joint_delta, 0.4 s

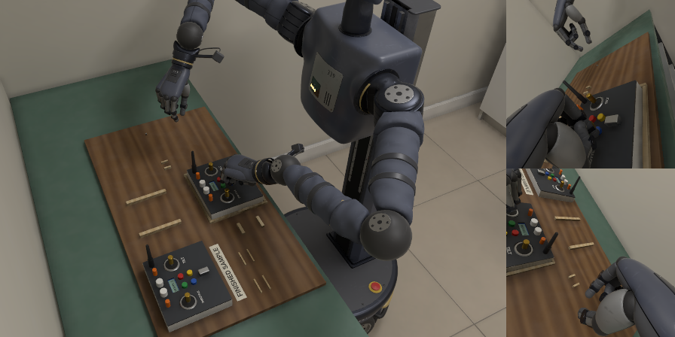R joints 119 70 -123 129 78 -46 28, 451 -213 139, 1 0 -100, 81 59 1, 7, tips 15 31 124, 16 63 126, 7 43 74, -10 40 66, -22 39 60. L joints 78 52 -105 134 25 -31 52, 390 26 58, 18 -29 -94, -45 82 -34, 0, tips 21 -44 80, 17 -49 125, 6 -43 75, -10 -40 66, -22 -39 59. Torso joints 627. Base. Camera 765 894 1018, -32 -64 -69, -90 44 1

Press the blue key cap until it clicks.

R499495501490509502492501t500500500i499499500m500500500r500500500l500500499 L487489488476498500496500t500500500i499497501m500500501r500500501l500500500 T498 B500500500
